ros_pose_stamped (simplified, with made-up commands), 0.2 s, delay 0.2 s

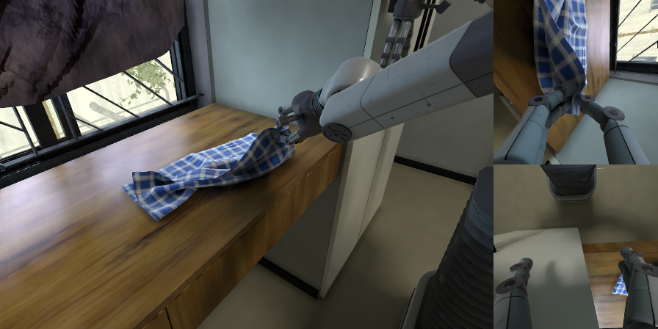R 490 21 1088, 0 0 -100, 0 100 0, 126, tips 0 -75 146, 12 74 147, -12 74 147. L 639 338 959, 75 -23 -62, 57 -26 78, 0, tips 0 5 147, 12 -5 148, -12 -6 147. Camera 310 869 1250, 54 -66 -53, -78 -62 -2
right_pose: {position: {x: 0.4896, y: 0.0212, z: 1.0876}, orientation: {x: 0.000, y: -1.000, z: 0.001, w: 0.001}}
right_gripper: {position: 0.1261}
right_thumb: {thumb_x: 0.0000, thumb_y: -0.0749, thumb_z: 0.1456}
right_index: {index_x: 0.0115, index_y: 0.0736, index_z: 0.1467}
right_middle: {middle_x: -0.0115, middle_y: 0.0736, middle_z: 0.1467}
left_pose: {position: {x: 0.6388, y: 0.3379, z: 0.9594}, orientation: {x: 0.745, y: 0.505, z: 0.271, w: 0.341}}
left_gripper: {position: 0.0000}
left_thumb: {thumb_x: 0.0000, thumb_y: 0.0049, thumb_z: 0.1469}
left_index: {index_x: 0.0115, index_y: -0.0055, index_z: 0.1483}
left_middle: {middle_x: -0.0115, middle_y: -0.0062, middle_z: 0.1472}

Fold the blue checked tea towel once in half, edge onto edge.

right_pose: {position: {x: 0.4896, y: 0.0215, z: 1.0876}, orientation: {x: 0.000, y: -1.000, z: 0.001, w: 0.001}}
left_pose: {position: {x: 0.7169, y: 0.2960, z: 0.9646}, orientation: {x: 0.820, y: 0.442, z: 0.210, w: 0.299}}
left_thumb: {thumb_x: 0.0000, thumb_y: -0.0038, thumb_z: 0.1428}
left_index: {index_x: 0.0115, index_y: 0.0034, index_z: 0.1444}
left_middle: {middle_x: -0.0115, middle_y: -0.0003, middle_z: 0.1445}
